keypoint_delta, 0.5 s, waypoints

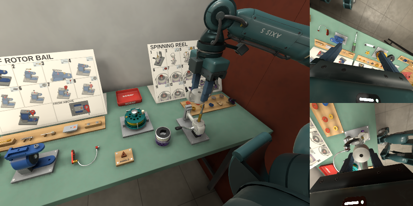R 142 234 352, 0 100 0, 30 0 -95, 46. L -489 86 43, 0 100 0, -88 0 -48, 110. Base. Head -29 38. Camera 440, 0 62 79, 100 0 0

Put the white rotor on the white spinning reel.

R522511496503500489498500509 L500500500 B500500500 E502500
